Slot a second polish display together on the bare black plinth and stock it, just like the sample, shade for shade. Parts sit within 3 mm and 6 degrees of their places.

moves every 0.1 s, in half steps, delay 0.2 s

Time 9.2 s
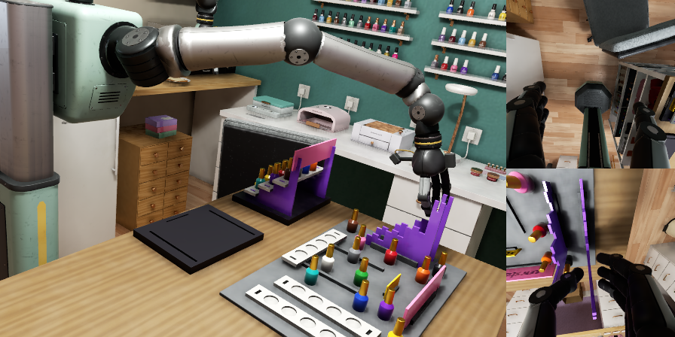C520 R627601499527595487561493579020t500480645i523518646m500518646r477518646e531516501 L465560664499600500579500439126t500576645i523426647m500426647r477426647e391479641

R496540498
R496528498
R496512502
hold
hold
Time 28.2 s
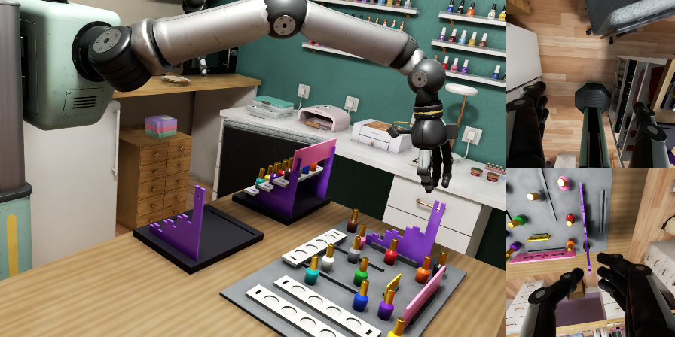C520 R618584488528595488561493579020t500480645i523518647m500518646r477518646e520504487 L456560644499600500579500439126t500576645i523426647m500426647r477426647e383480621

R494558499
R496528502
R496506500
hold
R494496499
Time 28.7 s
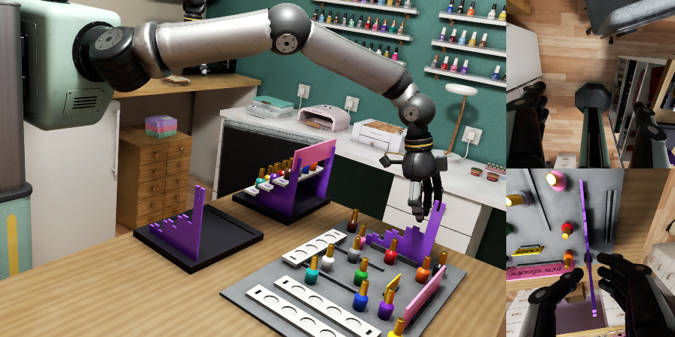C520 R618598488528595488561492579020t500480645i523518647m500518646r477518646e522510485 L456560644499600500579500439126t500576645i523426647m500426647r477426647e383479621

hold
R496498500
R496508500
R496522500
R496538500
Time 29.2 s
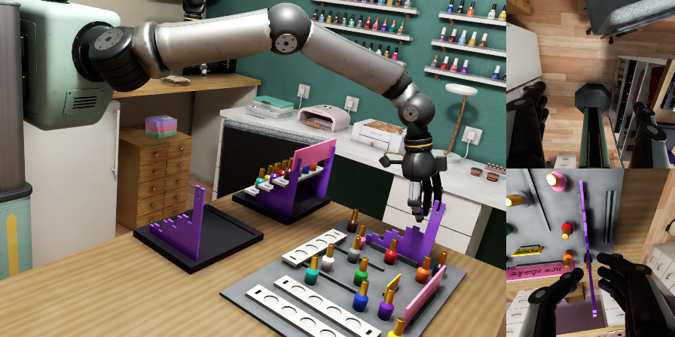C520 R618599488528595488561492579020t500480645i523518647m500518646r477518646e522510485 L456560644499600500579500439126t500576645i523426647m500426647r477426647e383479621

R496546498
R496540498500498498500
R496528500
R494512499
hold
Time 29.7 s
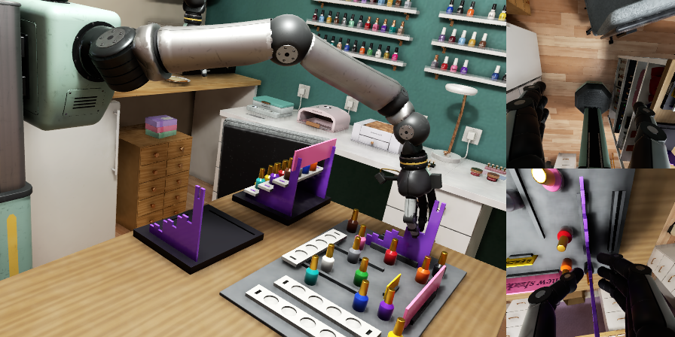C520 R618610488528595488560492580020t500480645i523518647m500518646r477518646e524515484 L456560644499600500579500439126t500576645i523426647m500426647r477426647e383480621

R496496500
hold
Rt500501500i500498500m500499500r500499500
Rt500505500i500495500m500495500r500496500
hold
Rt500505500i500495500m500495500r500496500
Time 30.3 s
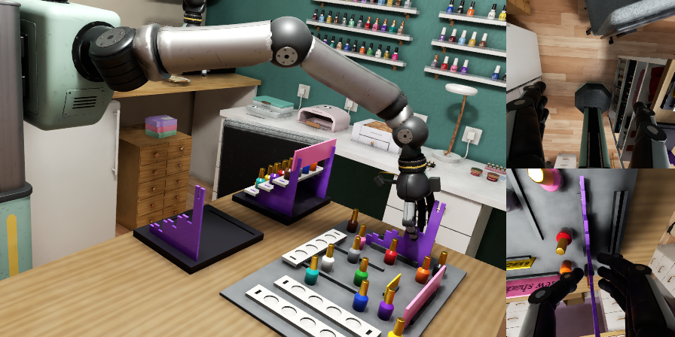C520 R618610488529595488560492580020t500481645i523517647m500518646r477518646e524516484 L456560644499600500579500439126t500576645i523426647m500426647r477426647e383480621

Rt500505500i500495500m500495500r500496500
Rt500505500i500495500m500495500r500496500
Rt500505500i500495500m500495500r500496500
Rt500505500i500495500m500495500r500496500
Rt500499500i500497500m500495500r500495500
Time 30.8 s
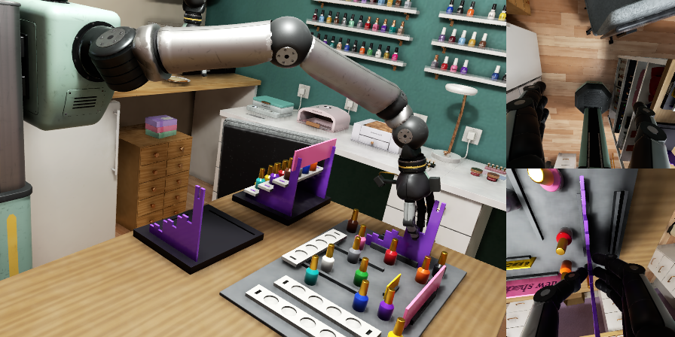C520 R618610488529595488560492580005t500488645i523510647m500510647r477512646e524516484 L456560644499600500579500439126t500576645i523426647m500426647r477426647e383480621

Rt500499500i500500499m500500499
R496498500i500500499m500501499r500495500
Rt500514494i500493497m500494497r500495497
Rt500525487i500486495m500486495r500490495
Rt500533480i500481492m500481492r500485492
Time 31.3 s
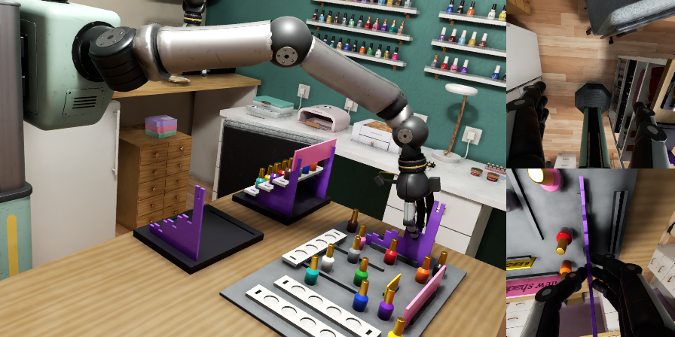C520 R618610488529595488560492580004t500487645i523508647m500508646r477507647e524516484 L456560644499600500579500439126t500576645i523426647m500426647r477426647e383480621

Rt500531480i500482491r500485492
hold
Rt500530481m500482491
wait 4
R494494499
hold
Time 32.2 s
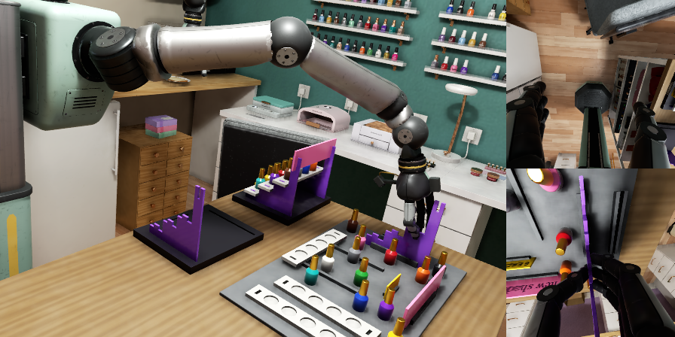C520 R618610488529595488560492580000t500490644i523507646m500507646r477507646e524516484 L456560644499600500579500439126t500576645i523426647m500426647r477426647e383479621

hold
hold
R494474499
R490450499
R471428505
R444418511502500502500
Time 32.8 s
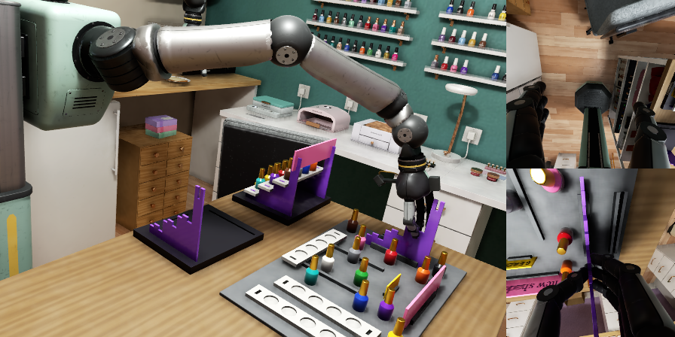C520 R617607488529595488560492580000t500490644i523507647m500507646r477507646e522512483 L456560644499600500579501439126t500576645i523426647m500426647r477426647e383479621

R419424517502502502500
R403442519e456440444
R391456521500502504500e453448442
R385466523502500504500e455462442
R382474524502500504500
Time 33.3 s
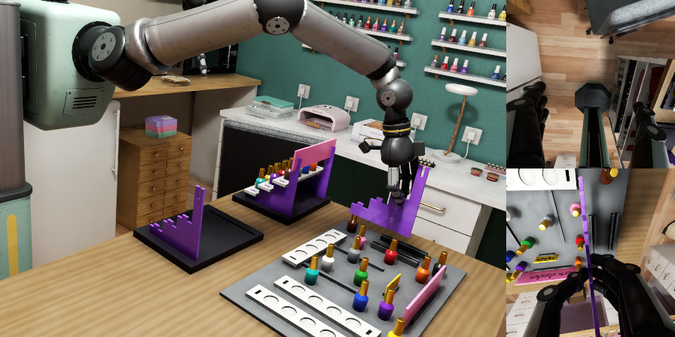C520 R599589491529595489560491579000t500490644i523507646m500507646r477507646e511496467 L456560644499600500579500439126t500576645i523426647m500426647r477426647e383480621

R378480524
R380488524502502504500
R380494524
R381504522e473488475
R381516522500502504500e478490479
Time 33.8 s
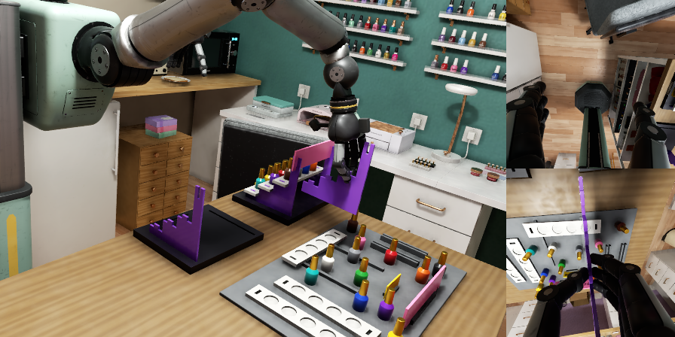C520 R567584497527596490561491579000t500490644i523507646m500507646r477507646e499490451 L456560644499600500579500439126t500576645i523426647m500426647r477426647e383480621

R391530521502502504500e491504487
R403544519t500529482i500482490m500481490r500485493e503514492
R434548512e516518500
R465546506e522522505
R486528502
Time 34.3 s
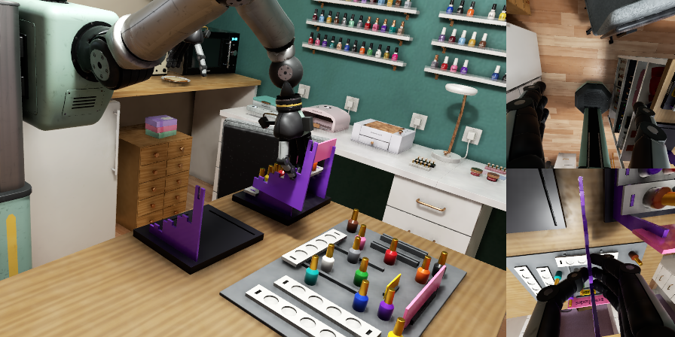C520 R539592502525596490562492578000t500490645i523506646m500506646r477507646e497491447 L456560644499600500579500439126t500576645i523426647m500426647r477426647e383480621

R494508499500500502500
hold
hold
hold
R496498500 B494505500
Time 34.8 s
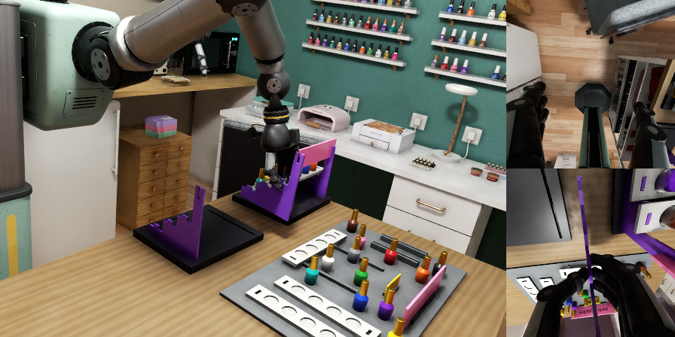C520 R537597503524597490562492578000t500490645i523506646m500506646r477507646e499493448 L456560644499600500579500439126t500576645i523426647m500426647r477426647e383480621

B482515500
B471524500
B467528501
B470526501
B479518500
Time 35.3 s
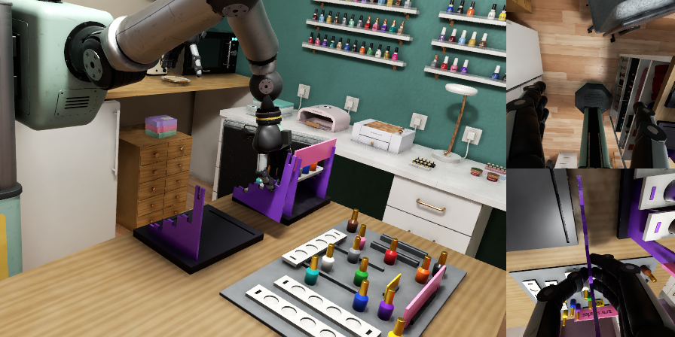C520 R526598500524597490562493578000t500490645i523506646m500506646r477507646e485493445 L446561642499600500579501439126t500576645i523426647m500426647r477426647e368479618

hold
hold
hold
hold
hold
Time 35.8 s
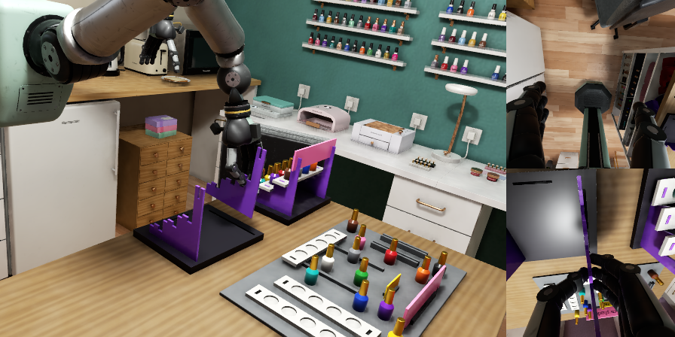C520 R517598499524597490562492578000t500490645i523506646m500506646r477507646e479493444 L437561640499600500579500439126t500576645i523426647m500426647r477426647e364480616

hold
hold
hold
hold
hold
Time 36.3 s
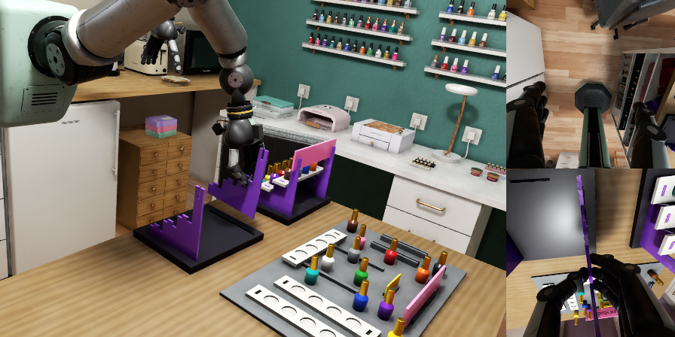C520 R516597499525596490562492578000t500490645i523506646m500506646r477507646e479493444 L435560640500600500579500439126t500576645i523426647m500426647r477426647e363480617

R496486498
R495480495
R497506496
R500540496i500482491m500480490
R502548498
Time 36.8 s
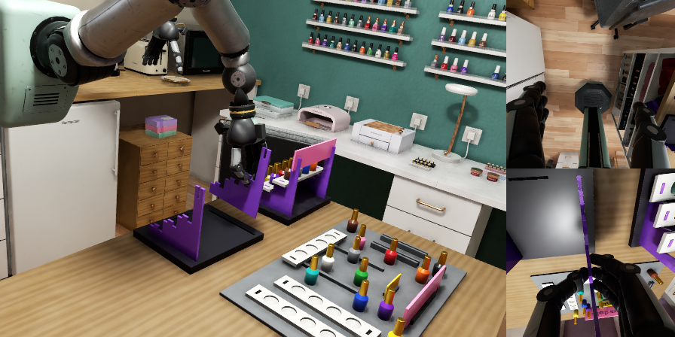C520 R517596498524596490562492578000t500490645i523506646m500506646r477507646e478493443 L436560640499600500579500439126t500576645i523426647m500426647r477426647e363480617

R500534500
R496516500
hold
hold
hold
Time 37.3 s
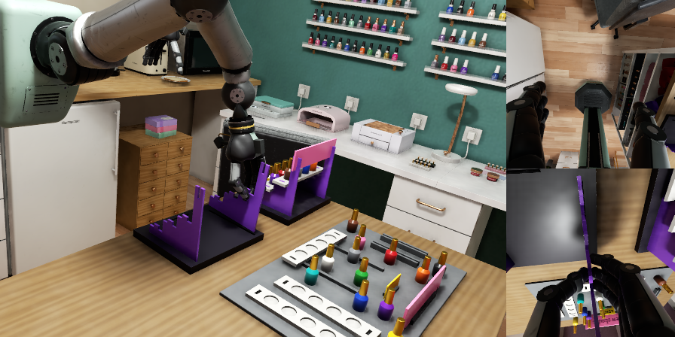C520 R517605498524597490562492578000t500490645i523506646m500506646r477507646e482498444 L436560640499600500579501439126t500576645i523426647m500426647r477426647e363480617

hold
R498502502502502498500
R498506502502502496500
R496506502502500496500
R496506500
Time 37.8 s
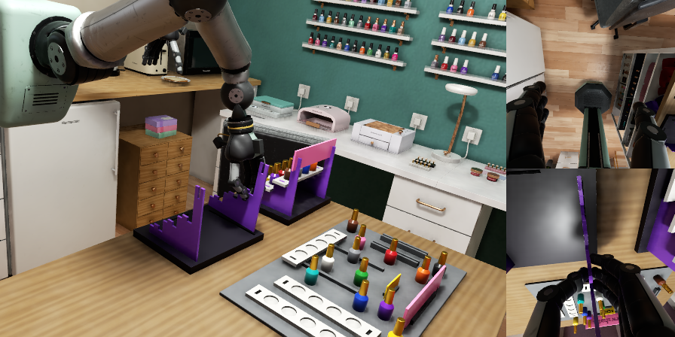C520 R517605498525596491563491577000t500490645i523506646m500506646r477507646e482498444 L436560640499600500579500439126t500576645i523426647m500426647r477426647e363480617

R496504500
R496504498t500528483m500480489
R498502496
R500502496
R500502498498500498500
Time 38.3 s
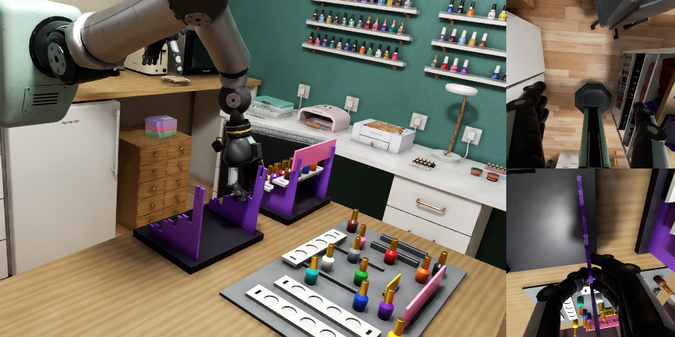C520 R517608498526596492562490577000t500490645i523506646m500506646r477507646e483499443 L436560640499600500579500439126t500576645i523426647m500426647r477426647e363480617

R496504502497500496500
R494504503497500496500
R494506503497500496500
R494504501497500496500
R494502501
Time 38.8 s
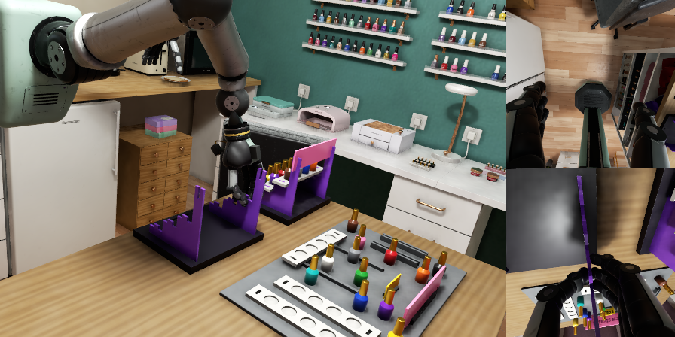C520 R517609498529595490562490578000t500490645i523506646m500506646r477507646e485501445 L436560640499600500579500439126t500576645i523426647m500426647r477426647e363480617

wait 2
Rt500522488i500486493m500484492r500489495
R496500500t500508497i500495498m500494498r500496499
Rt500499500i500501500m500501500r500501500
hold
Ri500501500m500501500r500501500
Rt500500499
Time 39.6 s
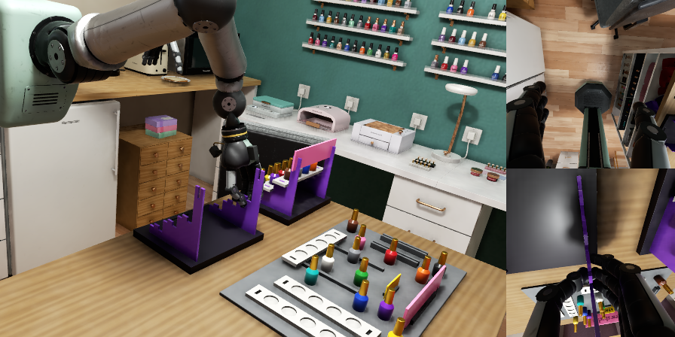C520 R517610499530595489562490578002t500488645i523508647m500508647r477508647e486502446 L436560640499600500579500439126t500576645i523426647m500426647r477426647e363480617

Rt500498500i500503500m500503500r500503500
Rt500493500i500508500m500508500r500508500
Rt500490500i500509500m500510500r500509500
Rt500494500m500507500
Rr500503500
